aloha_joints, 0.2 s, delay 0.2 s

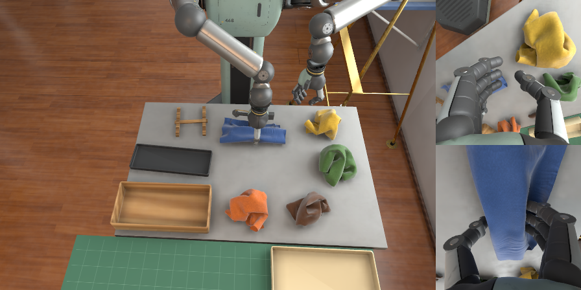R joints 112 -7 -124 82 -57 28 0, 525 62 809, -3 -1 -100, -100 2 3, 60, tips 0 -42 145, 23 35 147, 0 36 147, -23 35 147. L joints 132 47 -121 123 -76 23 37, 446 247 925, 0 1 -100, 55 83 1, 21, tips 0 20 145, 23 -18 147, 0 -18 146, -23 -18 147. Torso joints 607. Base. Camera 1269 -16 1870, -54 -6 -84, -5 100 -4
[2.302, 0.826, -2.119, 2.148, -1.333, 0.400, 0.649, 0.16, 0.000, 0.020, 0.145, 0.023, -0.018, 0.147, 0.000, -0.018, 0.146, -0.023, -0.018, 0.147, 1.960, -0.115, -2.159, 1.426, -1.000, 0.494, 0.006, 0.47, 0.000, -0.042, 0.145, 0.023, 0.035, 0.147, 0.000, 0.036, 0.147, -0.023, 0.035, 0.147, 0.607, 0.000, 0.000, 0.000]

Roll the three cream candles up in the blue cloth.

[2.302, 0.826, -2.119, 2.148, -1.333, 0.400, 0.649, 0.16, 0.000, 0.020, 0.145, 0.023, -0.018, 0.147, 0.000, -0.019, 0.146, -0.023, -0.018, 0.147, 1.987, -0.109, -2.145, 1.428, -1.017, 0.520, -0.001, 0.35, 0.000, -0.031, 0.144, 0.023, 0.030, 0.146, 0.000, 0.030, 0.146, -0.023, 0.030, 0.146, 0.607, 0.000, 0.000, 0.000]
